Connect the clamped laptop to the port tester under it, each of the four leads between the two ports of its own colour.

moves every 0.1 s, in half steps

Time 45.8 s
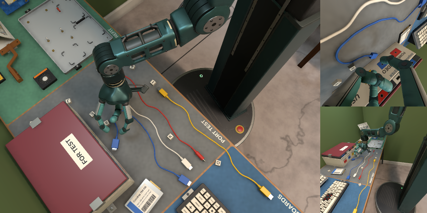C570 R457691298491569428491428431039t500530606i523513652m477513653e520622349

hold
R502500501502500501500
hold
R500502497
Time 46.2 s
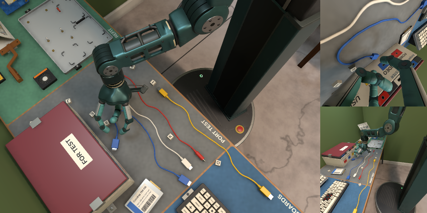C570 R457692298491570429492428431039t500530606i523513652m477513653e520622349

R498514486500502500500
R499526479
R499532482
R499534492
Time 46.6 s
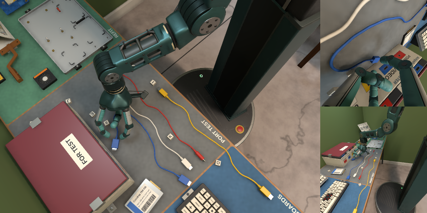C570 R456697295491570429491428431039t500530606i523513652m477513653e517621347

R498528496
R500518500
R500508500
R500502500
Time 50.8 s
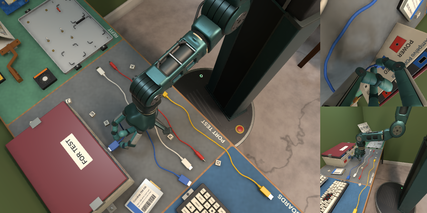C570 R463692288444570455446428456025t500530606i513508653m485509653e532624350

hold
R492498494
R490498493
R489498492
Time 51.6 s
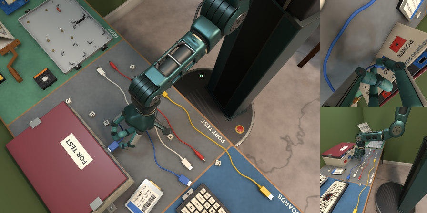C570 R462692288444570456445429456025t500530606i513508652m485509653e531624349

R487498487
R484498485
R484496485
R485496486
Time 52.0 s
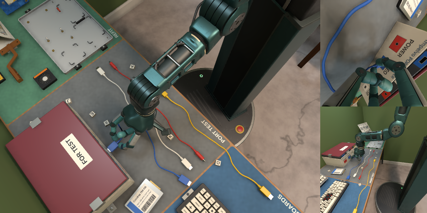C570 R462692287444570456445429456025t500530606i513508652m485509653e531624349

hold
R487498485
hold
hold
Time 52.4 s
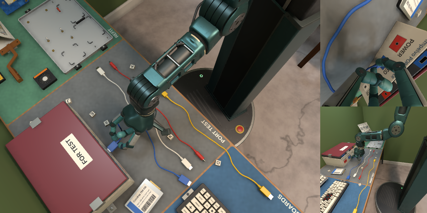C570 R461692288444570456445429456025t500530606i513507652m484509653e530623348

R486496482m526485482
R483496479
hold
R483496479
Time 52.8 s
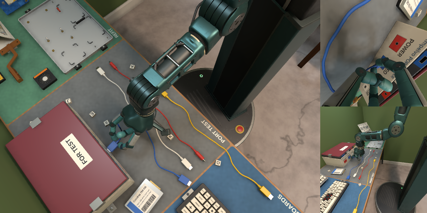C570 R461692287444571456445429456025t500530606i512507652m484509653e530623348

hold
hold
R483496477
R482496474
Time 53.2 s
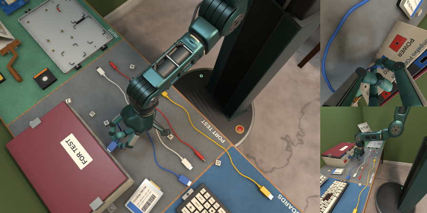C570 R461692287444571457444429456025t500530606i512507651m484509653e530623348

hold
hold
hold
R483494469
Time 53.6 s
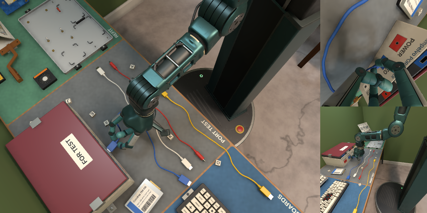C570 R461692287444571457444429456025t500530606i511507651m483510653e530623348

R483494467
hold
hold
hold
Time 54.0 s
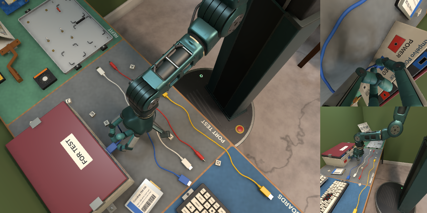C570 R461692286444571457444429456025t500530606i513507652m484509653e529623347

hold
R490498487
R498500496
R503500502
R505500506
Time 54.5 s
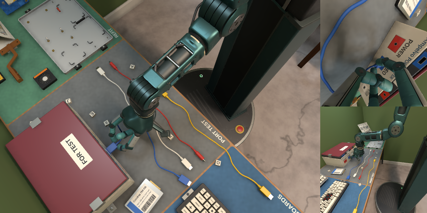C570 R461692286443570456446428457025t500530606i513508652m485509653e531624349

R507500508
hold
hold
hold
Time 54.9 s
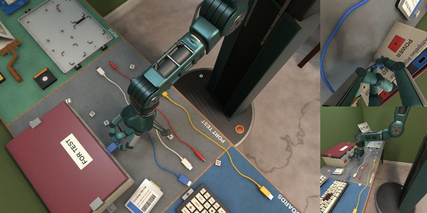C570 R461692287444569455446428457025t500530606i513508652m485509653e531624349

Ri495497496m507496495
Ri515508499m486508499
Ri513507497m486508498
Ri516509499m484509500
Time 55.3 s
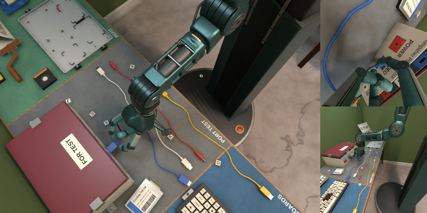C570 R462692287444570455446428456037t500530606i521512651m477513651e532624349

Ri504502501m497501501
Ri498499502m504498501
Ri495497502m506496501
hold
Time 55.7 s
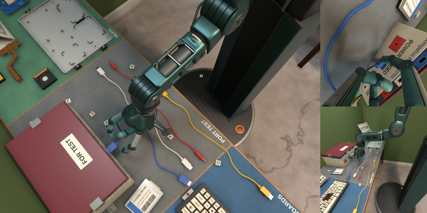C570 R462692287444570455446428456041t500530606i524514652m475514652e532624349

hold
hold
R506482512499504502500
R509464527498512503500
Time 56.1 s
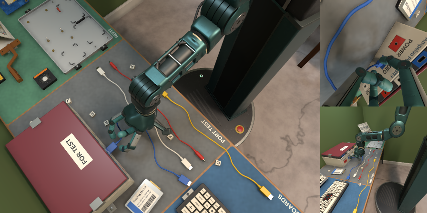C570 R462690288443569456446428457038t500530606i522513652m477513652e533624350

R507462550498530503500
R498466569498546503500
R488480579498558503500
R478492579499566502500
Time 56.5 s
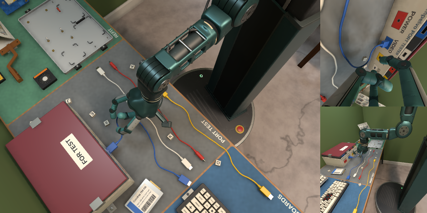C570 R462684302431567474437426477038t500530606i522513652m477513652e539624357

R473502578500568500500
R469506577501568498500
R467510576501568498500
R466508577500568500500
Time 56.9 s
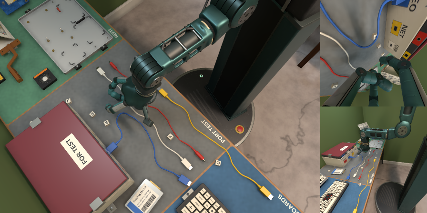C570 R455685320427568510433426510038t500530606i522513652m477513652e537624355

R466510577500568500500
R465512576500568500500
R465516572501564498500
R469520564501556498500
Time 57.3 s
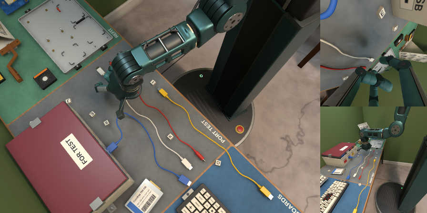C570 R448687337441568543445427540038t500530606i522513652m477513652e529624351

R478524546500538500500
R488526526500522500500
R497516510500510500500
R500504503
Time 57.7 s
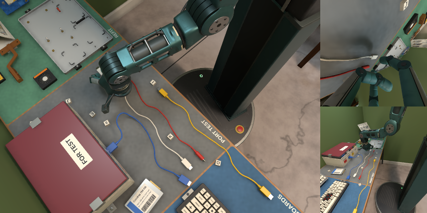C570 R445692344451568555454427550038t500530606i522513652m477513652e523622349

hold
hold
R492514507
R486528515500498500500
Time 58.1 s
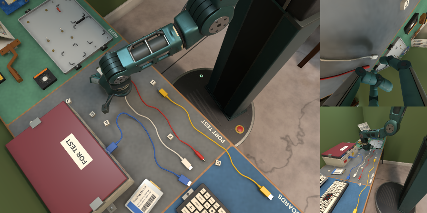C570 R445693345451568554454427550038t500530606i522513652m477513652e522622349

R487534513
R494534505
R499528502
R500518500
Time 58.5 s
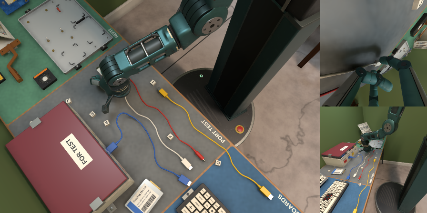C570 R443700346451568554454427550038t500530606i522513652m477513652e519622348

hold
R500502500
hold
hold
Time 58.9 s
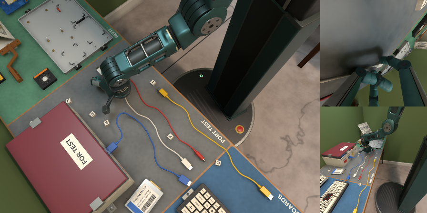C570 R443701346451568554454427550038t500530606i522513652m477513652e519621348

Ri491495500m509495500
Ri480488494m520489494
Ri479488492m520488493
Ri478487488m519489491
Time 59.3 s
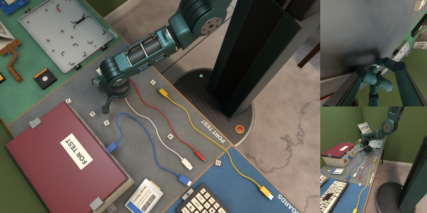C570 R443701346450568554454427550023t500530606i513508652m488507651e519621348

Ri476486484m522487487
hold
hold
hold
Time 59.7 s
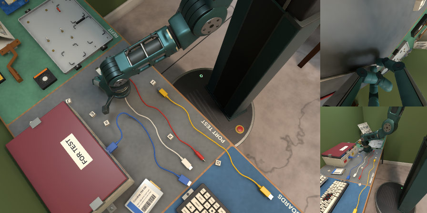C570 R443701346450568554454427550022t500530606i513508652m488507652e519621348

hold
R504478501498490499500
R507452498498476499500
R507440490500458500500
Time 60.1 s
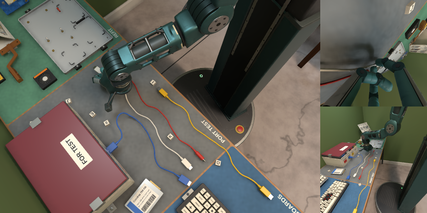C570 R443694345445569547448427545022t500530606i512507652m487507653e523623350

R512444481502442501500
R517462475502432501500
R515480471500430500500
R513494470500430500500
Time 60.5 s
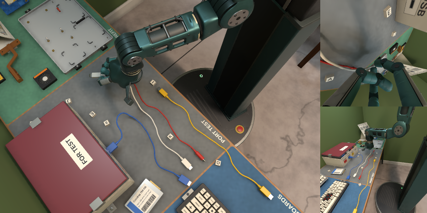C570 R446687340430568520434427519021t500530606i509505651m486508654e536624355

R509502469499428502500
R510506467499428502500
R508504466502428501500
R502506461502428501500
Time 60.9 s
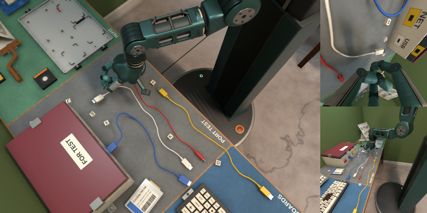C570 R448688331430568477435427479011t500530606i502501646m492505651e540624357

R496510456500430500500
R480512450500440500500
R474512455500458500500
R484506475
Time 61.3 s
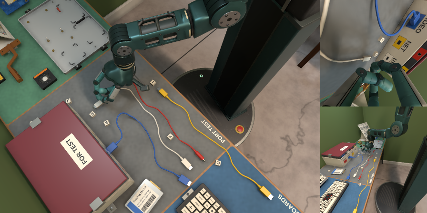C570 R445690321443568453448426457011t500530606i502501646m492505651e532624355

hold
R503500500500500500500
hold
hold
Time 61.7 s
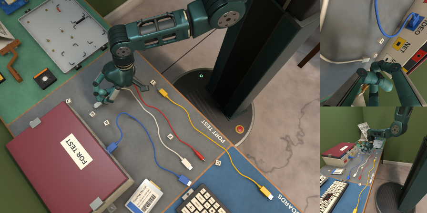C570 R445690321443568453448426457011t500530606i502501646m492505651e531624355

Ri496498499m511494493
Ri520512506m486508501
hold
Ri518510505
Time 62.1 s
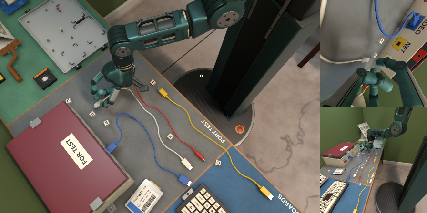C570 R445691321443568453448426457031t500530606i517510651m482511652e531624355

hold
hold
hold
hold
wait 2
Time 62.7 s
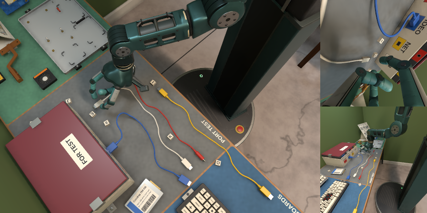C570 R445691321443568453448426457037t500530606i522513652m478513652e531624355

R505504519500496500500
R511508536501494498500
R511508538501494498500
R507506530500494500500
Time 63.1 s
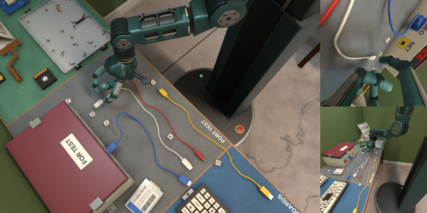C570 R446692326445568451449427455037t500530606i522513652m478513652e533624355

R504504518
hold
hold
hold
R492512491
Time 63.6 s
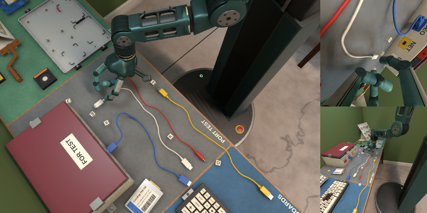C570 R447692329446568450450427454037t500530606i522513652m478513652e533624356

R484526485
R485534486
R492534494
R497526498
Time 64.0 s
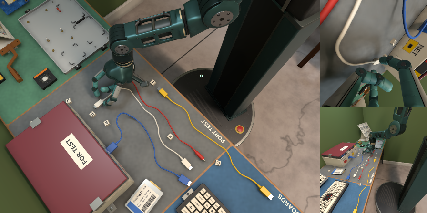C570 R445698326446568450450427454037t500530606i522513652m478513652e528624355

R500516500
R502508501
R500504500
hold
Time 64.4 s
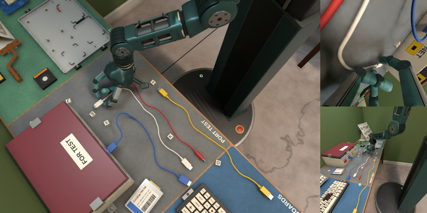C570 R444701326446568450450427454037t500530606i522513652m478513652e527623355

hold
Ri490494500m509495500
Ri480488493m520489494
Ri479488492m520488493
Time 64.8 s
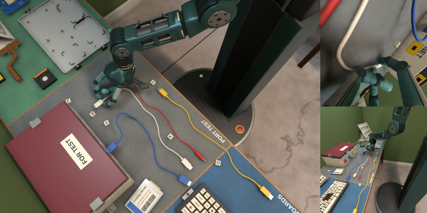C570 R444701326446568450450427454027t500530606i516509653m485509652e527623355

Ri477487487m521488489
Ri476486484m522487487
R502504501501500498500i476486483m522487486
hold
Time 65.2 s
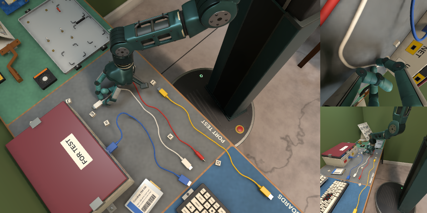C570 R444701326446568450450426454022t500530606i513507652m488507652e527623355

hold
hold
R501484496
R500464487
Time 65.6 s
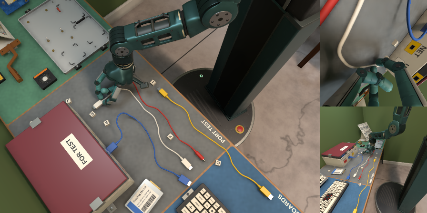C570 R444698326446568451450427454022t500530606i512507652m488507652e528624355

R493456467500498500500
R486462452500496500500
R481476455
R480492470
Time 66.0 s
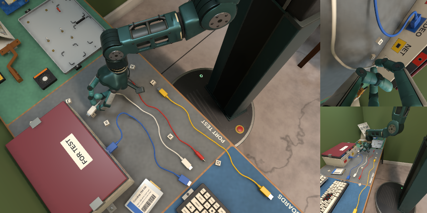C570 R442692318447568450450427453022t500530606i511506651m486508653e526623353

R487500485
hold
hold
hold
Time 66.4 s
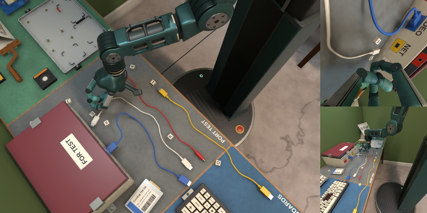C570 R440692316447568450450427453011t500530606i502501646m492505650e524623352

hold
hold
hold
Ri494497498m509495495
Ri517510507m489506502
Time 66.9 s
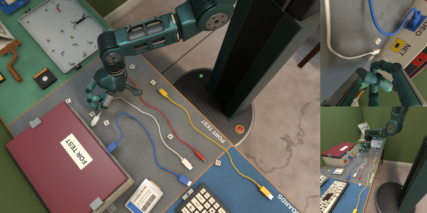C570 R440692316447568450450427453011t500530606i502501646m492505651e524623352

hold
hold
Ri506504502
hold
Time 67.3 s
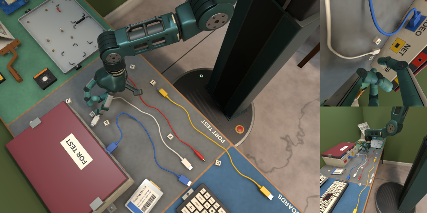C570 R440692316447568450450427453032t500530606i518511653m482511652e524623352

hold
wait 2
R506506502504482495500
R512516507508466493500
R510530507506468495500
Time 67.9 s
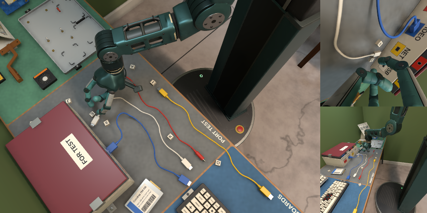C570 R442693316455571446455429445032t500530606i518511653m481511652e522622352

R509540504505478496500
R503534502504488498500
R502524501
hold
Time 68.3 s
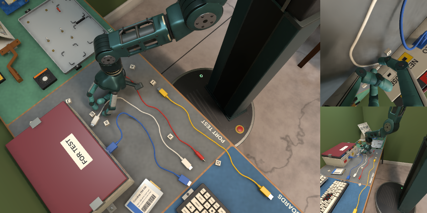C570 R443700317462573443460432439032t500530606i518511653m481511652e517621352

R501504498
hold
hold
Rm509495500
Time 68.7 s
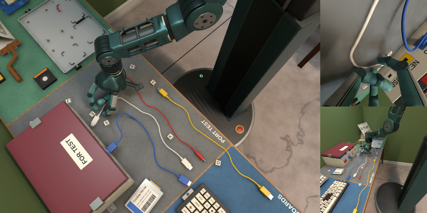C570 R443701317462573443460432439032t500530606i518511653m481511652e517621352

Ri491495500m518490495
Ri481489493m520489493
Rm521488489
Ri488493494
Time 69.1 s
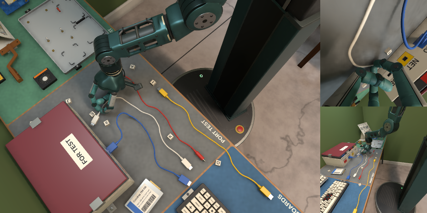C570 R442700317461573443460431439016t500530606i507504650m492505651e517621352

Ri493496497m511493493
Ri487493494m514492492
hold
Rm514492491
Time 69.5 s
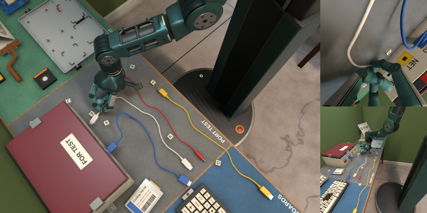C570 R442700317461572443460431439013t500530606i505503651m493504651e517621352

Rm516491490
Rm517490489
hold
R508508503i488493492m518490488
R516506515500502497500m519489488
R525506529500506497500
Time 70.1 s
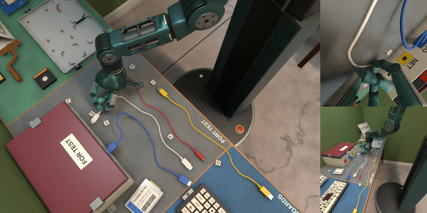C570 R443700318461572443460431440013t500530606i505503651m494504652e518622352

R528506536501508498500
R526506532502506497500
R517506521502504497500
hold
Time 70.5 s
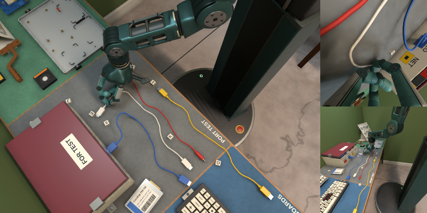C570 R447700323459573445457431442012t500530606i506503651m494503652e524623354

hold
R498500499500500500500
hold
hold
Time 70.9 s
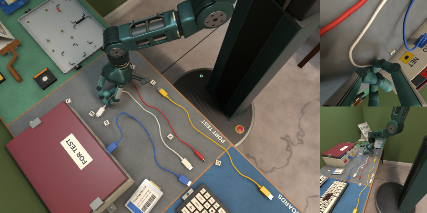C570 R447700323459572445457431442012t500530606i506503651m494503652e524623354

hold
hold
Ri495497497m511494493
Ri515509501m489506499
Rm487508500
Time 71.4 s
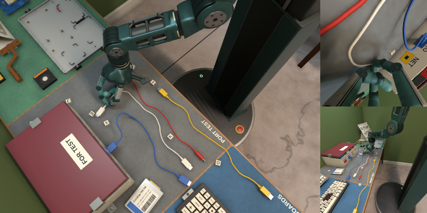C570 R447700323459573445457431442018t500530606i511506651m492505651e524623354

Ri515508501m485509501
Ri508504501
Rm495503501
hold
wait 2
